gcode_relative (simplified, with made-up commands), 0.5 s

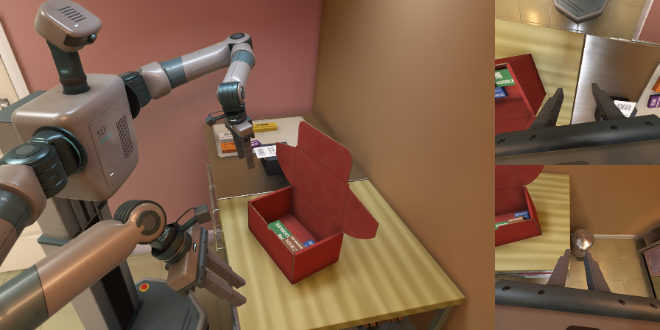R 551 -350 1151, 60 13 -79, 21 -98 0, 30. L 469 207 1100, 14 10 -98, -61 79 -1, 63. Base. Camera 651 -756 1745, -15 81 -56, 99 17 -2

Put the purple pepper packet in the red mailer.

T1 G91 G1 X-0.1 Y0.8 Z0.3
T2 G91 G1 X-13.3 Y119.1 Z-7.3 A-0.4 B-0.3 C-0.6 S62.8
